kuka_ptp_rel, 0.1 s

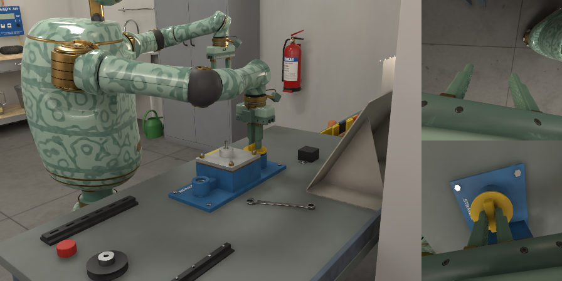R joints 88 14 -90 80 -131 105 -17, 513 -38 83, -1 0 -100, 77 -64 -1, 13. L joints 89 80 -70 103 137 -129 18, 420 462 212, 0 0 -100, -77 -63 0, 60. Torso joints 330. Base. Camera 415 -1245 491, -3 95 -31, 100 2 -4

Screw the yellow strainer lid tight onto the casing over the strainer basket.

R: PTP_REL {A1 -0.15, A2 -0.15, A3 -0.06, A4 -0.27, A5 -0.02, A6 -0.17, A7 -0.02}
R: GRIP(0.4)
L: PTP_REL {A1 -0.01, A2 -0.07, A3 -0.01, A4 -0.08, A5 -0.01, A6 -0.01, A7 -0.01}
